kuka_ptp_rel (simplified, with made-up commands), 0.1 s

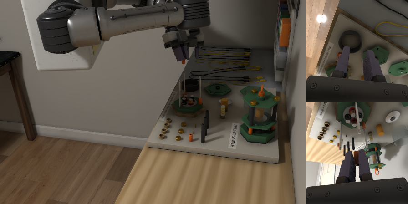R joints 92 -12 -104 96 83 -100 -17, 376 122 237, 26 -36 -90, 81 58 -1, 11. L joints 58 64 -73 118 72 -85 -32, 426 321 164, 0 0 -100, 100 10 0, 30. Torso joints 539. Base. Camera 339 -1117 728, -6 87 -48, 100 4 -6

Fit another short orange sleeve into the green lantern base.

R: PTP_REL {A1 -1.92, A2 -0.65, A3 -1.19, A4 -1.27, A5 -1.75, A6 0.64, A7 -0.09}
R: GRIP(7.0)
L: PTP_REL {A1 -0.37, A2 -0.22, A3 -1.17, A4 -0.83, A5 -0.96, A6 1.34, A7 -0.27}
SET_torso({t1 11.1})
